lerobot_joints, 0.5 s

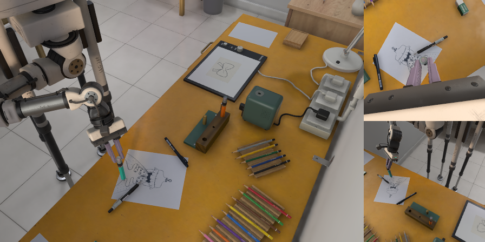R joints 80 94 -78 144 75 -85 -109, 626 -49 994, 47 -5 -88, -11 -99 0, 16. Torso joints 649. Base. Camera 1197 -262 1825, -50 43 -75, 64 77 1
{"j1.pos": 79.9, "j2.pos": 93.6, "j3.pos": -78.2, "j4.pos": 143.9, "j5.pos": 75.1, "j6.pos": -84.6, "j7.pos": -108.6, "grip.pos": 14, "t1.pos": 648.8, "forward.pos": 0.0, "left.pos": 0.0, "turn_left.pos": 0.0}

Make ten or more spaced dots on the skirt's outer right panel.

{"j1.pos": 79.9, "j2.pos": 93.3, "j3.pos": -79.1, "j4.pos": 144.8, "j5.pos": 74.1, "j6.pos": -84.5, "j7.pos": -107.7, "grip.pos": 5, "t1.pos": 648.6, "forward.pos": 0.0, "left.pos": 0.0, "turn_left.pos": 0.0}
